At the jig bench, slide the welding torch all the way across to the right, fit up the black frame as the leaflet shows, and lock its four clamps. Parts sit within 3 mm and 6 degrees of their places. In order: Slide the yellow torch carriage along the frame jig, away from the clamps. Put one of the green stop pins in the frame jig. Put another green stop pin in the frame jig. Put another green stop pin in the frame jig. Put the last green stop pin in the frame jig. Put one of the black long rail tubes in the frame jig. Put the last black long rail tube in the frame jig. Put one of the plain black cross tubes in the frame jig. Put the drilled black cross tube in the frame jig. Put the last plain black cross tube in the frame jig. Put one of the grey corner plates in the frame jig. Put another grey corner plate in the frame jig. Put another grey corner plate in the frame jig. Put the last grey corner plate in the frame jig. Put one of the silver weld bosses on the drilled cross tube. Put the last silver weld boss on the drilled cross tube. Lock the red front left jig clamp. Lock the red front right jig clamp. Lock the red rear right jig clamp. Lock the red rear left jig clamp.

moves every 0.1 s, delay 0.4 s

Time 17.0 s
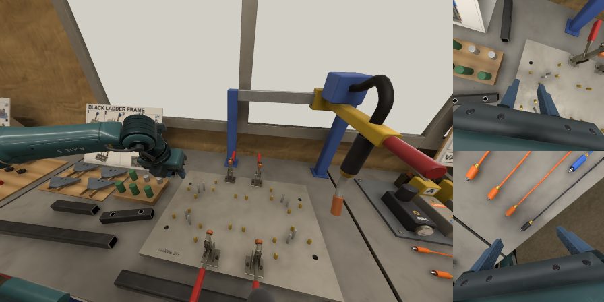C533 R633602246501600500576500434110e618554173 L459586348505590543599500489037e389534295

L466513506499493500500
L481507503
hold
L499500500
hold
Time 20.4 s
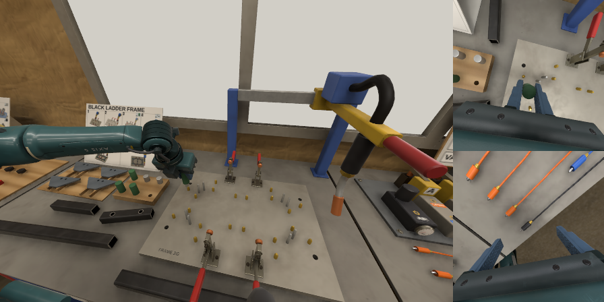C533 R633602246501600500576499434110e618554173 L471590352508591541598501480023e396534303

L559499498500511499500e547498518
L559499497501511499500
L558499497501512500500
L558499497500512500500
L559499497500511499500
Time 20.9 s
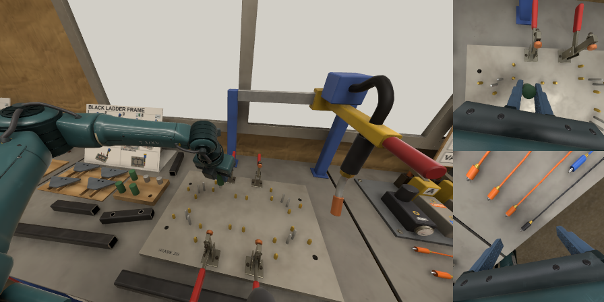C533 R633602246501600500576499434110e618554173 L502590350516591538592501460023e419531317

L559499497500511499500
L559498498501512499500
L558499498501512500500
L558500498501511499500
L555507498500511499500
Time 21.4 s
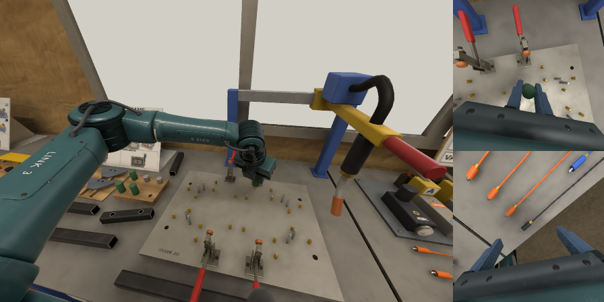C533 R633602246501600500576499434110e618554173 L532590349524591534582500442023e445532323

L549516498500510499500
L532524499501506500500
L515527500501503500500
L503519501
hold
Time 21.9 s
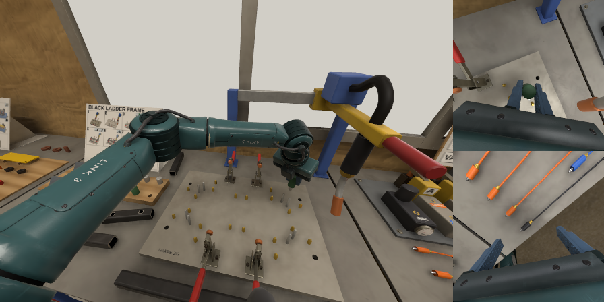C533 R633602246501600500575499434110e618554173 L563591347531591528568500427023e472537320

hold
hold
hold
hold
hold
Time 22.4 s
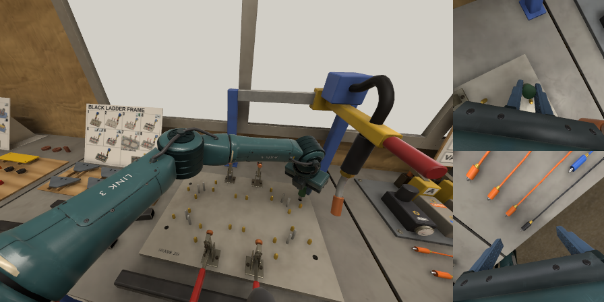C533 R633602246501600500576499434110e618554173 L572601347533591527563500423023e481544316

L500501500
L500503499
L500505499
L500505499
L500506500
L500506500
L500506500
L500505500
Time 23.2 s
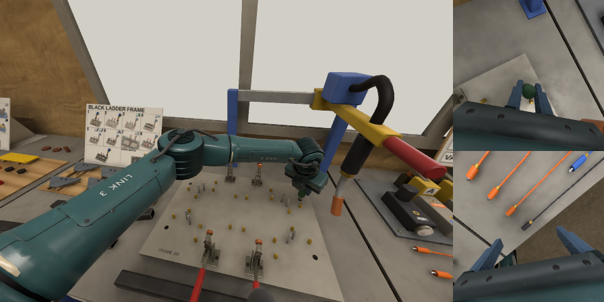C533 R633602246501600500575499434110e618554173 L571602347533591527563500423023e480544316

L500505500
L500505500
L500506500
L499505499
L499503499
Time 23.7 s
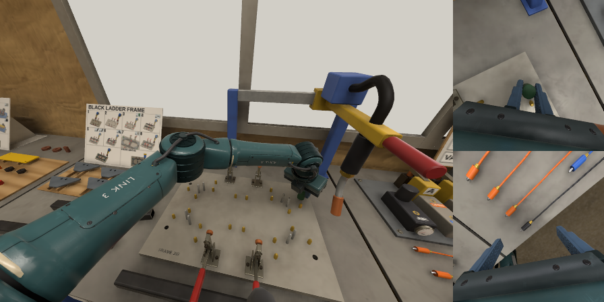C533 R633602246501600500576499434110e618554173 L572605347532591527563500423023e481546316

hold
hold
L500501500500500500513
L500500500
hold
